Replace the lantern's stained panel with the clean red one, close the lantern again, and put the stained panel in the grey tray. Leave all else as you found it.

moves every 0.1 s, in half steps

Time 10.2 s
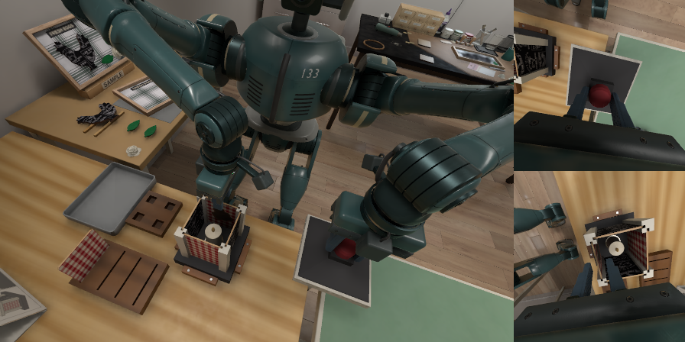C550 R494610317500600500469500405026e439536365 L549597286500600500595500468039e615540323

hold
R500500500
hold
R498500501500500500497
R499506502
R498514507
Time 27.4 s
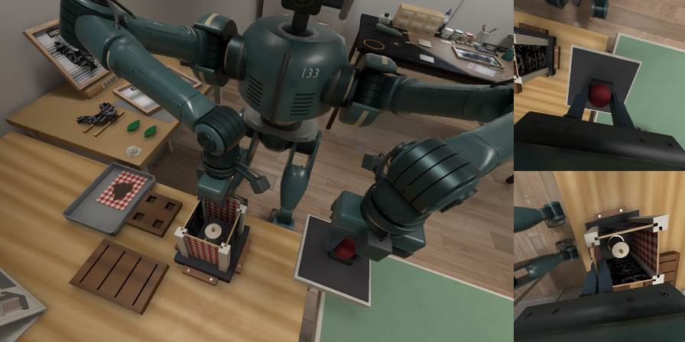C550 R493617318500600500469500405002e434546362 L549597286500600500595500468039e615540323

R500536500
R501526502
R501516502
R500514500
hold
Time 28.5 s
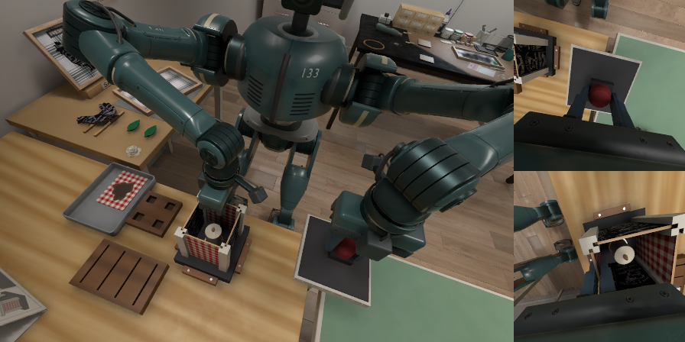C550 R493624318500600500469500405011e434550360 L549597286500600500595500468039e615540323

hold
R502496501500500500510
R500486500
R500472500
R500452500
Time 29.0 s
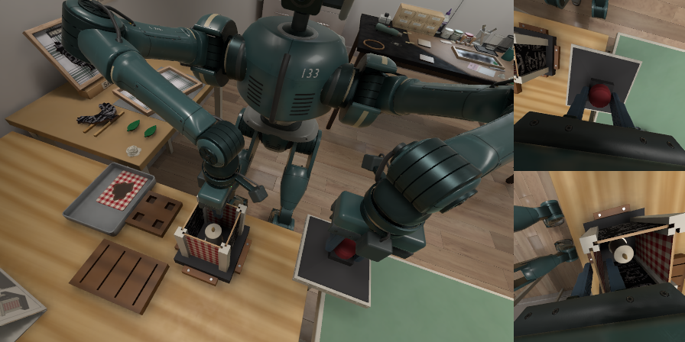C550 R493621319500600501469500405026e434548360 L549597286500600500595500468039e615540323

R496438501 L498500501
R483440505 L490500503
R464452511 L479498506
R437470521e454488547 L460498514
R414486528e439498562 L441498520
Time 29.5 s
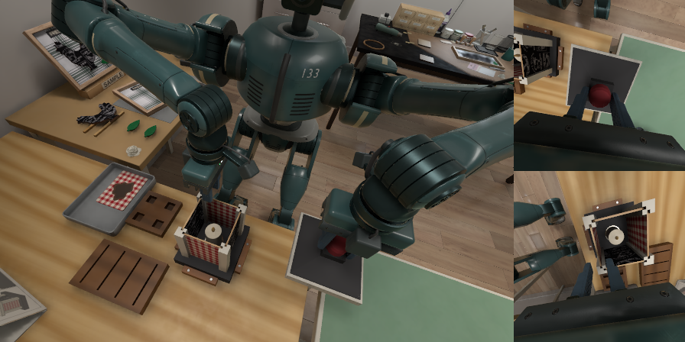C550 R485607321500600500469500405026e427543368 L544597287500600500595500468039e611539322

R403494533e435510567 L424498525
R401494534e436516571 L410500529
R403494531e442518572 L403498533
R401494532e447520574 L401498534
R401496534e455522574 L403498533
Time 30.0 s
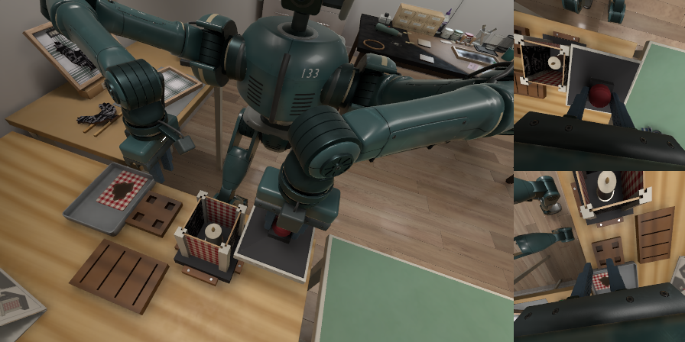C550 R458606330500600500469500405026e411548388 L520597295500600500595500468039e591536319

R403494533e461526572 L403500531
R411494531e469526565 L405500530
R422496525e477522555 L409500531
R445496518 L424502527
R466498512 L441508520
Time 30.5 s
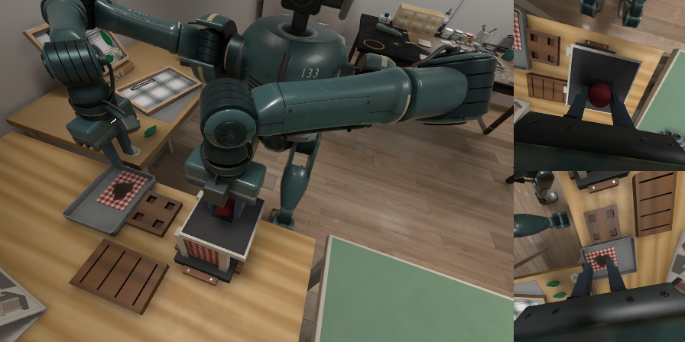C550 R436604337500600500469500405026e403554405 L495597304500600500595500468039e568536321

R485500505 L465520510
L485530505
L496528501
L500522500
L500518500
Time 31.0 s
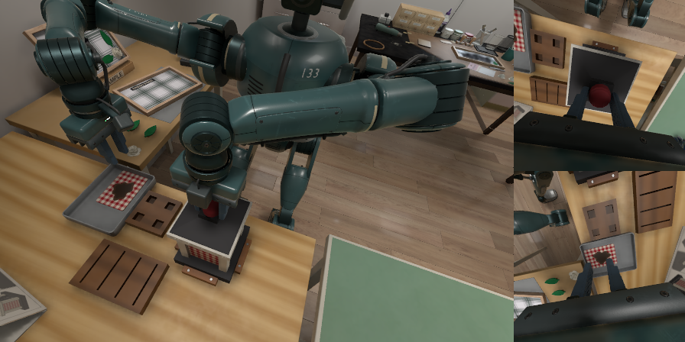C550 R434604338500600500469500405026e402555406 L490604305500600500595500468039e563539320

L502514499
L500508500
hold
hold
L500504500500500500511
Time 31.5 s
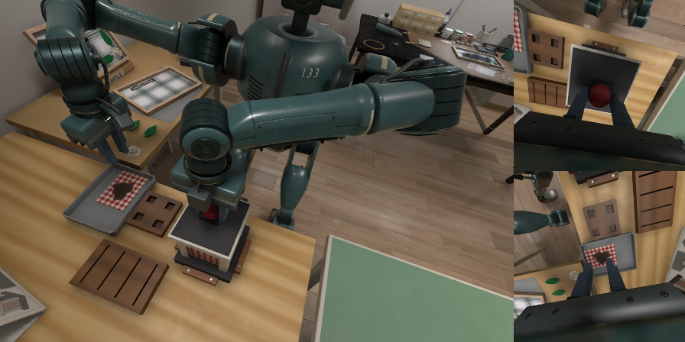C550 R434604338500600500469500405026e402555406 L490606305500600500595500468039e563540320

hold
hold
hold
L500498500500500500520
L500490500
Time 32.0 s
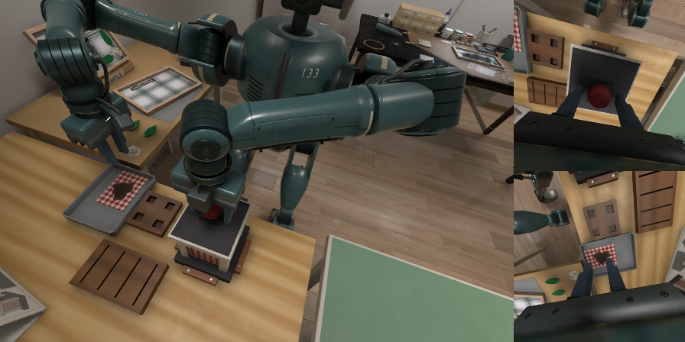C550 R434604338500600500469500405026e402555406 L490606305500600500595500468063e563540320

L500478500
L502460499e503480512
L506444498e506474515
L521442494e522476510
L540448486e539478505
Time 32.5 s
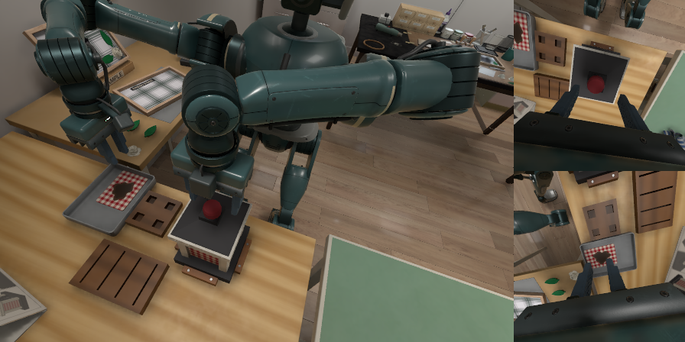C550 R434604338500600500469500405026e402555406 L493593304500600500595500468070e565535322

L553456482
L556466483
L540478488
L525488493500500500500
L511496495
